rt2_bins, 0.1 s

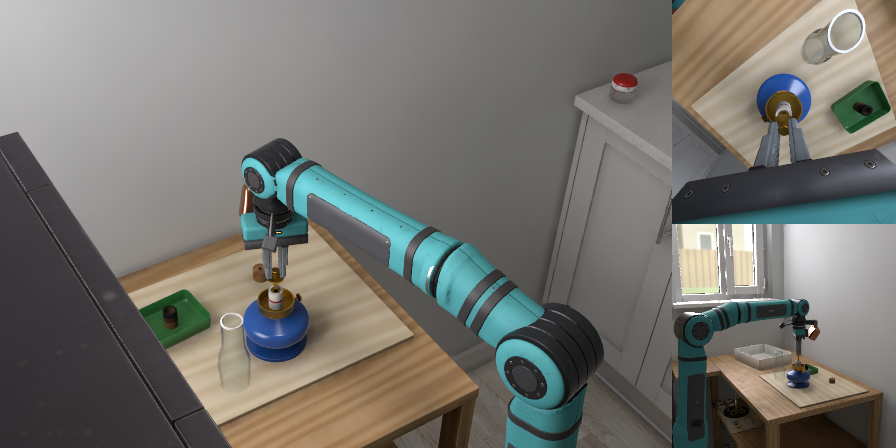R 543 343 188, 0 0 -100, 0 100 0, 14. Camera -767 530 1374, 76 -17 -63, -20 -98 2

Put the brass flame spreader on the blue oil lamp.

0 128 128 125 128 128 128 235
